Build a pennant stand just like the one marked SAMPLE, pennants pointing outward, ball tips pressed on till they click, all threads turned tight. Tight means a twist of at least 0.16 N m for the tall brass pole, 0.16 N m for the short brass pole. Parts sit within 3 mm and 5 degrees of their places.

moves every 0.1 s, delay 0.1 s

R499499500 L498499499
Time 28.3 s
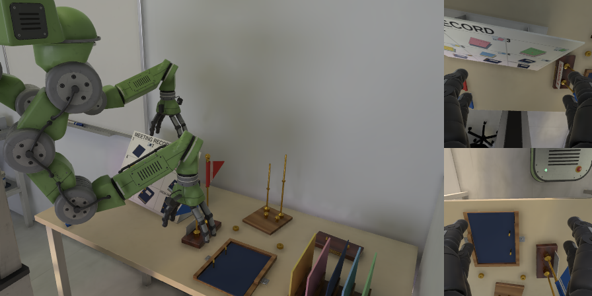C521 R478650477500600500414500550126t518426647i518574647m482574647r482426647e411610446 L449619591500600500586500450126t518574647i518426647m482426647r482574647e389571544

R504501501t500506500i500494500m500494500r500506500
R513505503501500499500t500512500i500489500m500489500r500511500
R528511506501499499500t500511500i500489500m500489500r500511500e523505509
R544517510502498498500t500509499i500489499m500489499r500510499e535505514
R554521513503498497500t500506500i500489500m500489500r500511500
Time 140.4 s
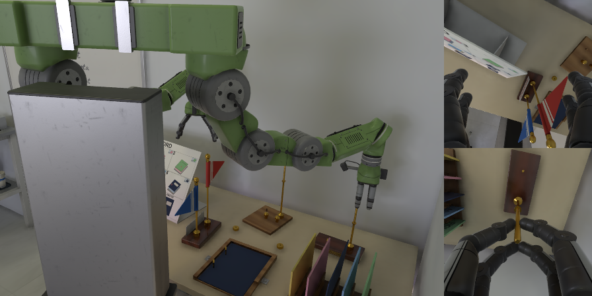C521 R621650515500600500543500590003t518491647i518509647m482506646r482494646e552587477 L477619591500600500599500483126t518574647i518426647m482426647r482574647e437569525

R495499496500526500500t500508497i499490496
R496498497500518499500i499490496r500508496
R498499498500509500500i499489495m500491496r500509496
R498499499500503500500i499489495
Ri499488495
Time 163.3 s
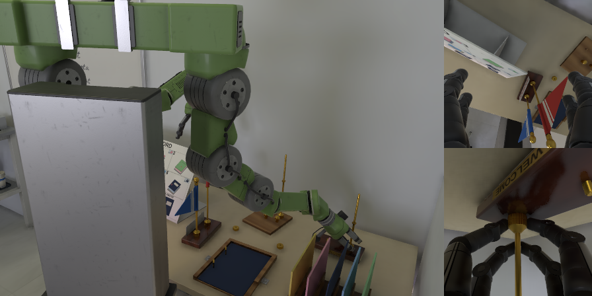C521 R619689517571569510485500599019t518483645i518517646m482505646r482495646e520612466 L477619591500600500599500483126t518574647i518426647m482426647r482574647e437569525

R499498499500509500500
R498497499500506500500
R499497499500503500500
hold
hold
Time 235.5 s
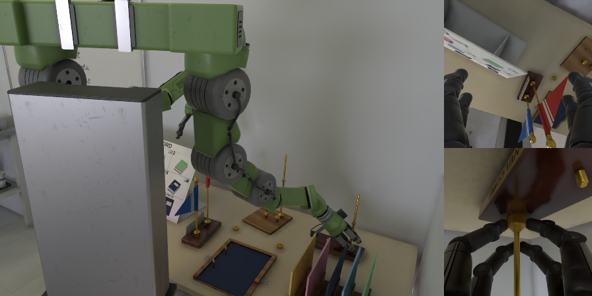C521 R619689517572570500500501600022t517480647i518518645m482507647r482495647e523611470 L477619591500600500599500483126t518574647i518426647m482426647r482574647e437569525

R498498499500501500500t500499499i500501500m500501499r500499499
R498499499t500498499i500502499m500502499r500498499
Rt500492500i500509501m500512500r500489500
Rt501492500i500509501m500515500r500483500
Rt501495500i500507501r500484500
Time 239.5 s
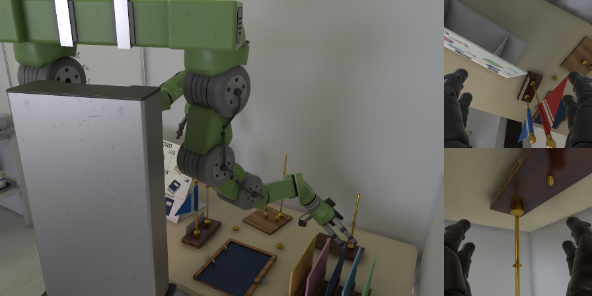C521 R607678517572570499501501600122t518432647i518570647m482571647r482430647e513610464 L477619591500600500599500483126t518574647i518426647m482426647r482574647e437568525

R453493523497505503500t500506499i500490499m500490499r500510499
R445493525496505504500t500505500i500490500m500489500r500510500
R441493522495506505500t500505500i500488500m500488500r500512500
R439493516494506507500t500505500i500488500m500487500r500512500
R437494509494506508500t500507500i500489497m500488495r500511497
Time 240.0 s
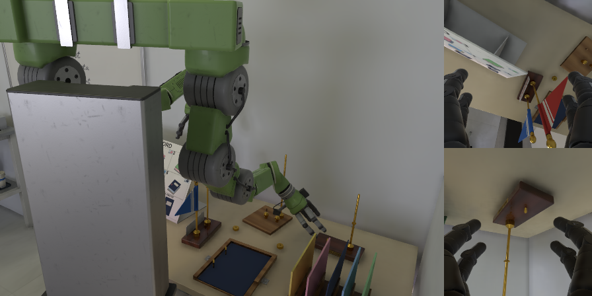C521 R583676526567573489509507599093t518444647i518553647m482552647r482447647e507608467 L477619591500600500599500483126t518574647i518426647m482426647r482574647e437568525

R438495496495505508500t500507500i500488491m500488490r500512491
R439496485495505508500t500508500i500487486m500487485r500513486
R442498474495503509500t500508496i500488487m500489488r500512487
R445499467496502509500t500509492i500490492m500490493r500510492
R447501461497501509500t500509489i500490497m500490498r500510497
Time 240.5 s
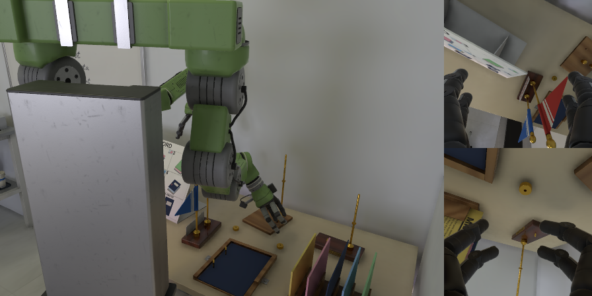C521 R552674522556579477514518597061t518456646i518532634m482531633r482468634e500606463 L477619591500600500599500483126t518574647i518426647m482426647r482574647e437568525

R449502460497499508500t500512488i500494499m500495500r500506499
R448502460497498508500t500511491i500495499m500495500r500506499
R447503462498498508500t500508495i500495500m500496500r500505500
R446503464498497508500t500506499i500496500r500504500
R444504467499496508500t500505500
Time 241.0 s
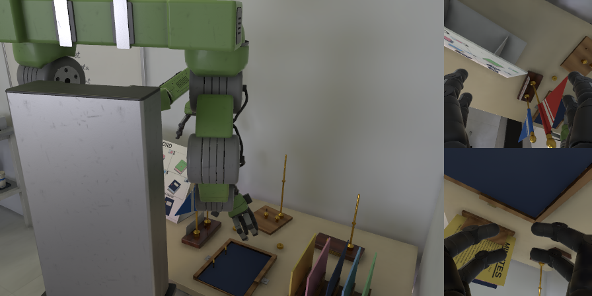C521 R525675502546585475509523597034t518472631i518523630m482522631r482478630e497602442 L477619591500600500599500483126t518574647i518426647m482426647r482574647e437568526

R442504470499496508500t500507500
R441504473499495509500t500504499i500497499m500497499r500503499
R439504477500494509500t500501500i500499500m500499500r500501500
R438503480500494509500t500500499i500497499m500497499r500502499
R436503485500493509500t500501500i500501500m500501500r500499500
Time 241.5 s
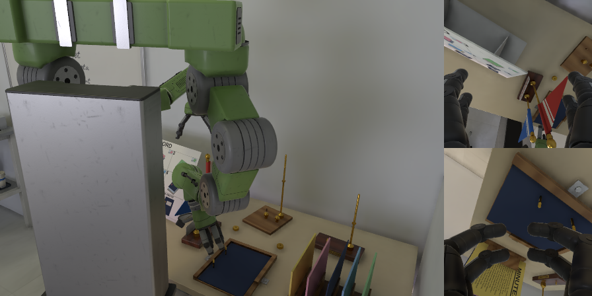C521 R496677487538590479496524597024t518479630i518519630m482519630r482481630e503596433 L477619591500600500599500483126t518574647i518426647m482426647r482574647e437568526

R435503489500492509500
R434504495501491509500m500502501
R434503500501490510500
R434502506502489510500
R436502512502488510500
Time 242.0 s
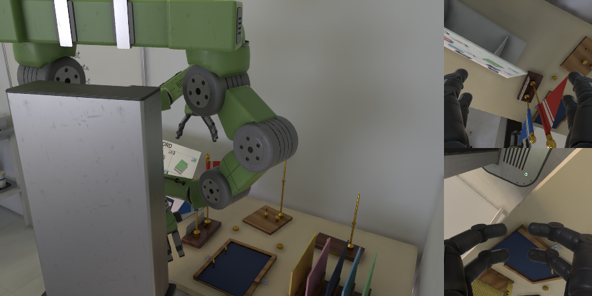C521 R464679481528595485478521595023t518480630i518519630m482520631r482481630e502596442 L477619591500600500599500483126t518574647i518426647m482426647r482574647e437568526

R439502521502487511500
R442501528503485511500
R447501536504484511500
R453500542505483511500
R460499549505482511500
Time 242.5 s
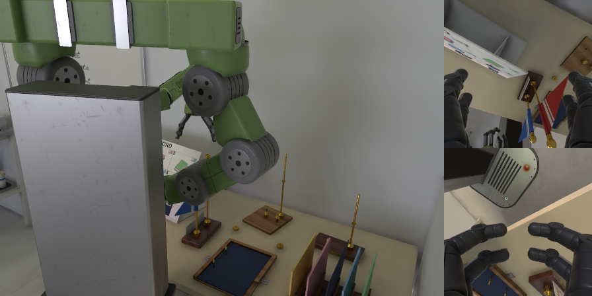C521 R433680492515599494452512587023t518480630i518520630m482520631r482481630e486600454 L477619591500600500599500483126t518574647i518426647m482426647r482574647e437568526

R466499554505481510500
R473499558506481510500
R479499561506481510500
R484499561506482510500
R488498557506483509500
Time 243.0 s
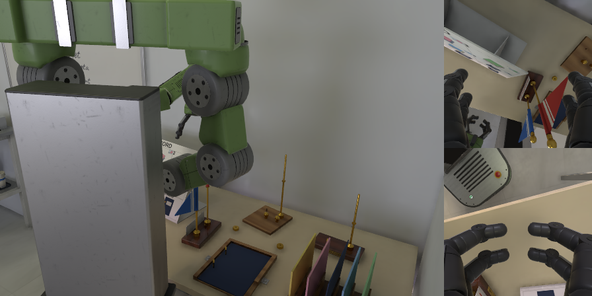C521 R416680520498600503426496567023t518480630i518520630m482520631r482481630e473602467 L477619591500600500599500483126t518574647i518426647m482426647r482574647e437568525

R492498544505487506500
R495498530504492504500
R498498515503496503500
hold
hold
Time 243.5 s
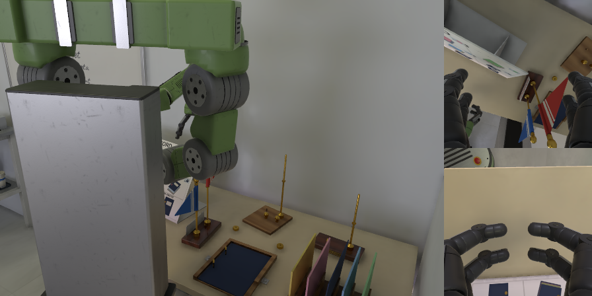C521 R411680540487599508415485551023t518480630i518520630m482520631r482481630e468600478 L477619591500600500599500483126t518574647i518426647m482426647r482574647e437568525

R500499499
hold
B501506500
B504517500
B507530499
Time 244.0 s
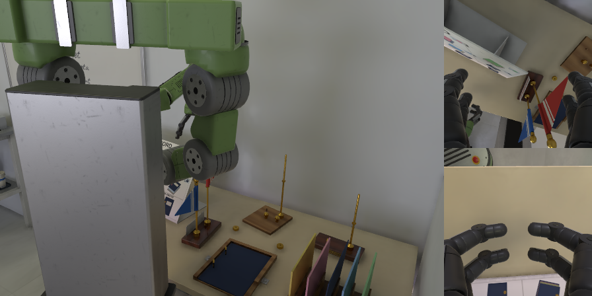C521 R410680540486599508415484550023t518480630i518520630m482520631r482481630e468600478 L476619591500600500599500483126t518574647i518426647m482426647r482574647e437568526

B509540499
B511549499
B512555499
B513559498
B513559498
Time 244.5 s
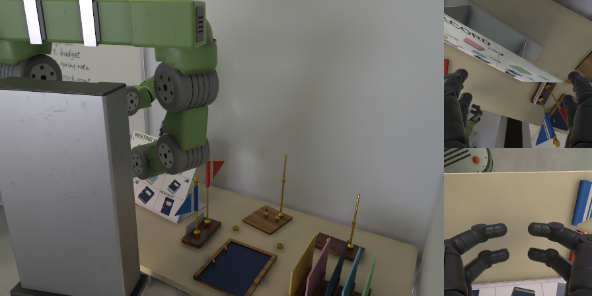C521 R390680549487599508415484551023t518480630i518520630m482520631r482481630e448600487 L456619600500600500598500483126t518574647i518426647m482426647r482574647e417568534

B513557499
B511552499
B510545499
B508535499
B505524500
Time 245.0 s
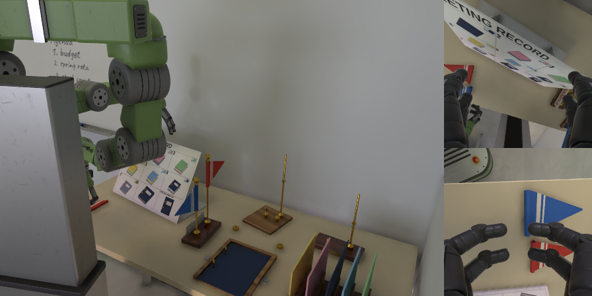C521 R364680560487599508416484551023t518480630i518520630m482520631r482481630e422600497 L430619610500600500598500482126t518574647i518426647m482426647r482574647e391568545

B502512500
hold
hold
hold
hold
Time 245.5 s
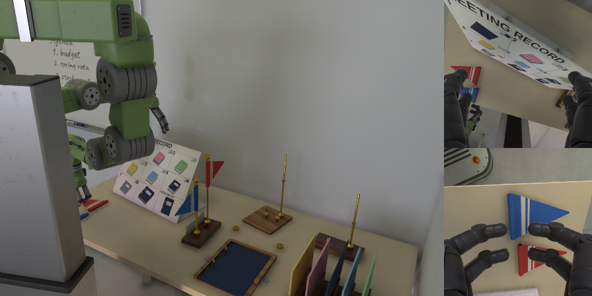C521 R359680562487599509416484551023t518480630i518520630m482520631r482481630e416600499 L425619612500600500598500482126t518574647i518426647m482426647r482574647e385568547

hold
hold
hold
hold
hold
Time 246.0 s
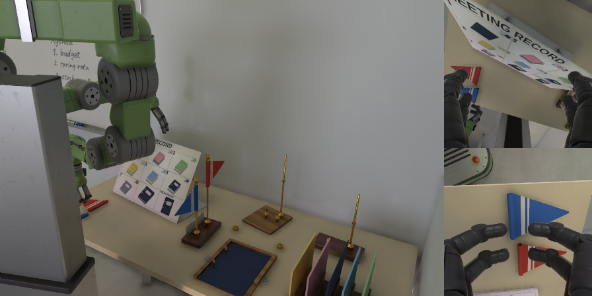C521 R358680563487599508416484551023t518480630i518520630m482520631r482481630e416600500 L424619613500600500598500482126t518574647i518426647m482426647r482574647e385568548

R501505497
R499513497
R498524497500499500500
R497531497
R498533497
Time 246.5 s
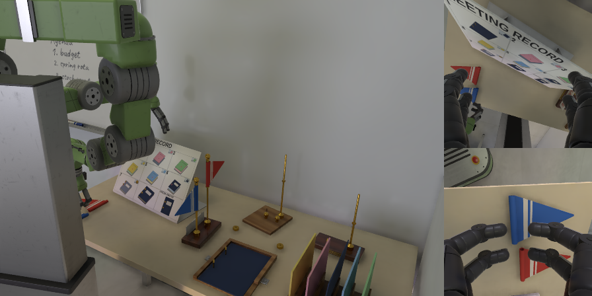C521 R358685562487599508415484551023t518480630i518520630m482520631r482481630e415601501 L425619612500600500598500482126t518574647i518426647m482426647r482574647e385568548

R499529498
R500522498
R501516498
R500510499
R501506499
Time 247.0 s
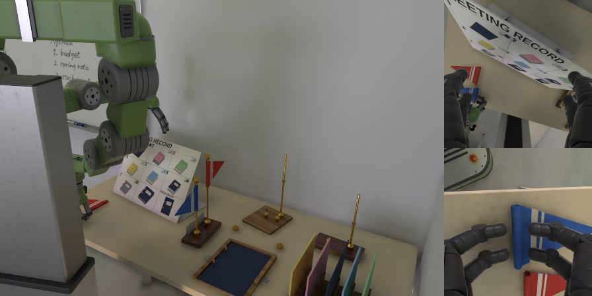C521 R357699561487599508415484551023t518480630i518520630m482520631r482481630e411603504 L425619613500600500598500482126t518574647i518426647m482426647r482574647e385568548

R500502500
R501501499
hold
R500499499
hold
hold
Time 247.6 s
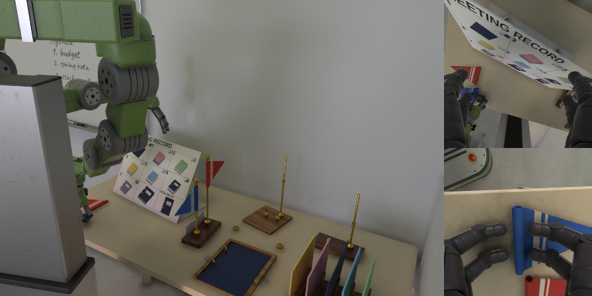C521 R357701561487599508415484551023t518480630i518520630m482520631r482481630e411603505 L425619613500600500598500482126t518574647i518426647m482426647r482574647e385568548

R500500499
R500501499
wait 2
Rt500503500i500498500m500497500r500502500
Rt500505500i500496500m500495500r500504500
Rt500505500r500504500
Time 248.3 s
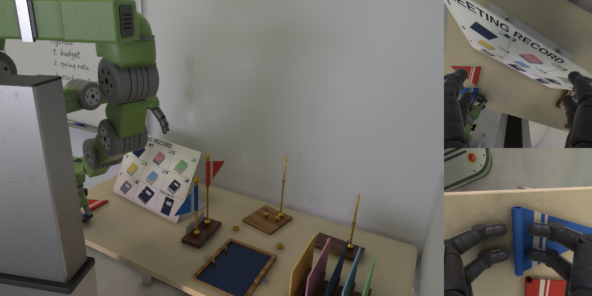C521 R357701561487599508415484551023t518481630i518519630m482519630r482481630e411603505 L425619613500600500598500482126t518574647i518426647m482426647r482574647e385568548

Ri500496500m500495500r500504500
Rt500498500i500496500m500496500r500504500
Ri500496500m500496500r500500501
Ri500496501m500496501r500499500
Ri500496501m500496501
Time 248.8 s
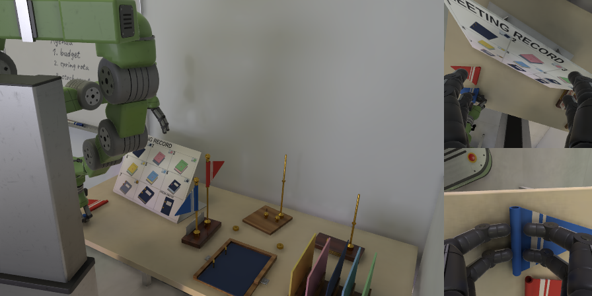C521 R357701561487599508415484551014t518483630i518513630m482513630r482485631e411603505 L425619613500600500598500482126t518574647i518426647m482426647r482574647e385568548

Ri500496501m500496501
Ri500496501m500496501
Ri500496501m500496501
Ri500496501m500496501
R501501498t500503499i500499499m500499499r500503498
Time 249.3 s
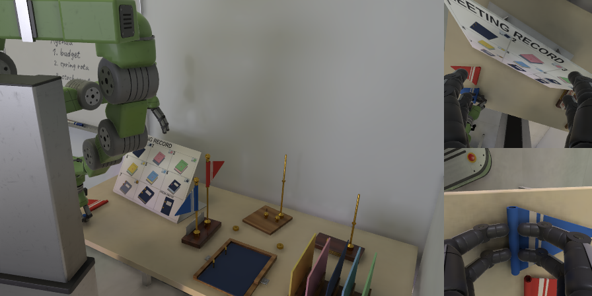C521 R357701561486599509415484551009t518482630i518507630m482506630r482483631e411602505 L425619613500600500598500482126t518574647i518426647m482426647r482574647e385568548

Rt500505498i500497497m500497497r500506497
R501500498m500497497
Rt500504499m500495498
R500500499i500495498m500494497r500506498
Rt500504498i500494497m500493496r500507497
Rt500505498r500508497
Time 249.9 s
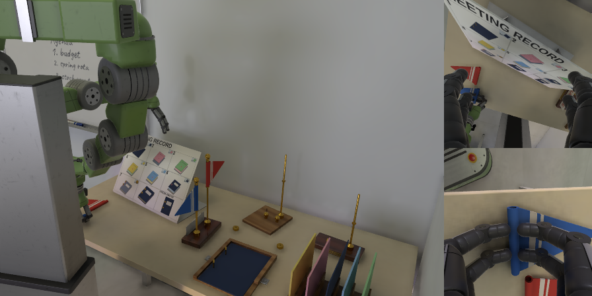C521 R357701561487599508415484551007t518484630i518507630m482507630r482484630e411603505 L425619613500600500598500482126t518574647i518426647m482426647r482574647e385568548

Ri500493496m500492495r500508496
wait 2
R501499499 L499499499t500494500i500506500m500506500r500494500
R501498499 L498499498t500489500i500511500m500511500r500489500
R500495499 L497498498500499500500t500489500i500512500m500512500r500488500
R500492499 L496497498t500491500i500511500m500511500r500489500
R500489499 L494496498t500493500i500511500m500511500r500489500
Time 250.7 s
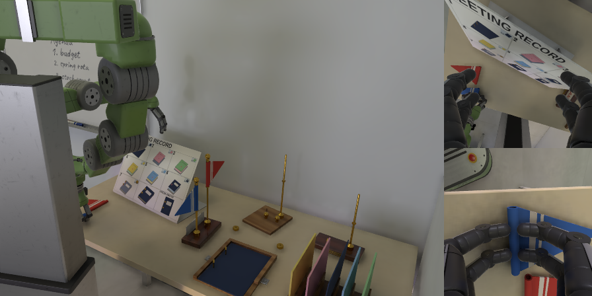C521 R357700561486599508415484551007t518484630i518507630m482507630r482484630e411603504 L424618613500600500599500483109t518563647i518438647m482438647r482562647e384569547

R500486499 L493496497500499500500t500494500i500511500m500511500r500489500
R501482499500499500500 L491497496500498500500t500495500i500511500m500511500r500489500
R502479499501498499500 L490495497500498500500t500494500i500511500m500511500r500489500
R507475498504495496500 L489496496500498500500t500493500i500511500m500511500r500489500
R512471497508490493500 L488495496500498500500t500492500i500511500m500511500r500489500
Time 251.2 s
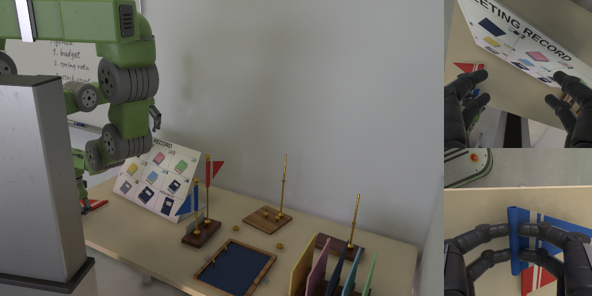C521 R358691561487599509414484549007t518484630i518507630m482507630r482484630e414602501 L420617612500600500599500485083t518553647i518454647m482454647r482546647e382570546

R518468496511485489500 L486495495500497501500t500491500i500512500m500512500r500488500
R523467495513481485500 L485494496500497501500t500491500i500512500m500512500r500488500
R527467494514479482500 L484494496500497500500t500491500i500512500m500512500r500488500
R530468493515478480500 L482494496500497500500t500490500i500506500m500506500r500494500
R530468492514478479500 L482495495499497500500t500488500i500506500m500506500r500494500
